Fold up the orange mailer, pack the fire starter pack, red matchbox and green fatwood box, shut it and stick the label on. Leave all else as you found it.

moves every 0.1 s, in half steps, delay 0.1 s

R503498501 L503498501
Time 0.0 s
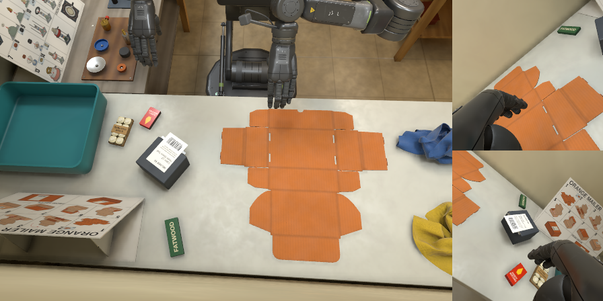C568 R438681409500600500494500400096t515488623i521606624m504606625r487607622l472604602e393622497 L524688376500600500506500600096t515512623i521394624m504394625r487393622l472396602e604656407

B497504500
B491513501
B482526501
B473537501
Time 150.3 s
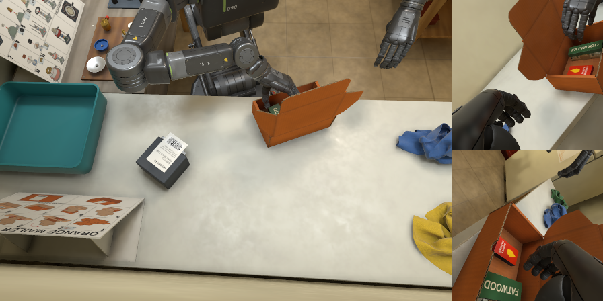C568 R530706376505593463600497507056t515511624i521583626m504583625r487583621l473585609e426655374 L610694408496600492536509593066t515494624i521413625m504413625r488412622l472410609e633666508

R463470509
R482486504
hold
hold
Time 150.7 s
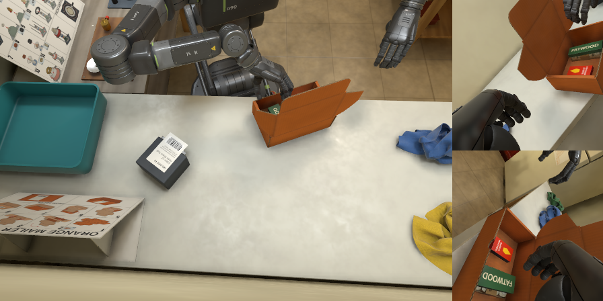C568 R525700377505593463600497507056t515511624i521583626m504583625r487583621l473585609e422654376 L610693408497600492536509593066t515494624i521413625m504413625r488412622l472410609e633666508

hold
B496502497
B485506490
B470513480
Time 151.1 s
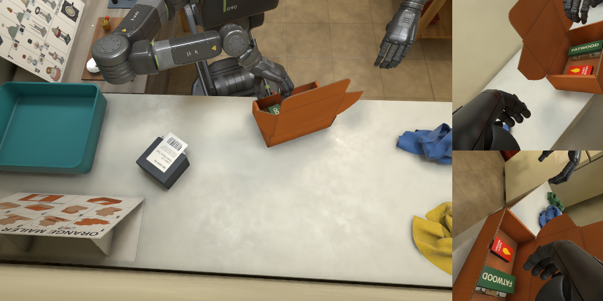C568 R524701378505593463600497507056t515511624i521583626m504583625r487583621l473585609e421653379 L609694407497600492537509593066t515494624i521413625m504413625r488412622l472410609e634666509

B458518472
B453520469
B458518472
R500504494500500500500 B470513479
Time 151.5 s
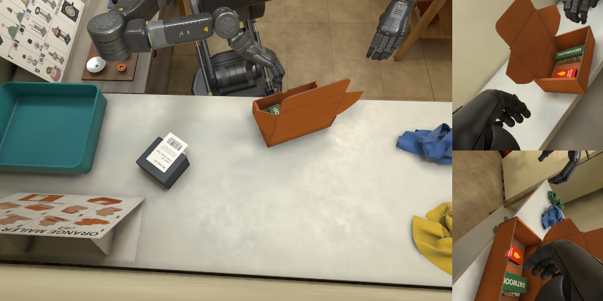C568 R517700396502593462600497499056t515511624i521583626m504583625r487583621l473585609e414653405 L605693419496600491544509589066t515494624i521413625m504413625r488412622l472410609e637666517

B487506491
hold
hold
hold
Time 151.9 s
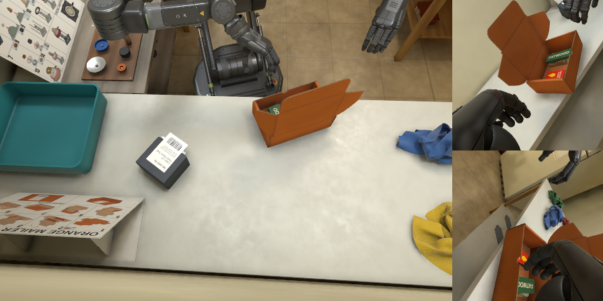C568 R516701400501593463600497496056t515511624i521583626m504583625r487583621l473585609e413654410 L604694421496600492546509588066t515494624i521413625m504413625r488412622l472410609e638666517

hold
hold
hold
hold
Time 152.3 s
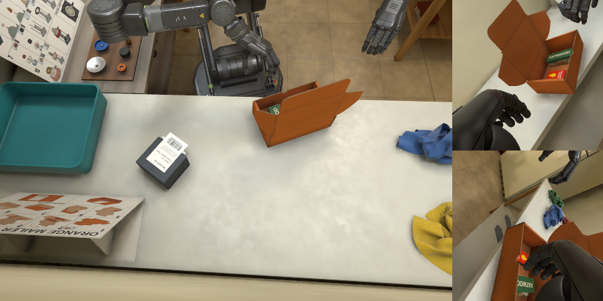C568 R516700400501593462600497497056t515511624i521583626m504583625r487583621l473585609e413653410 L604693421496600492546509588066t515494624i521413625m504413625r488412622l472410609e638666518

hold
hold
hold
R544498485504490501500 L493504474500484510500
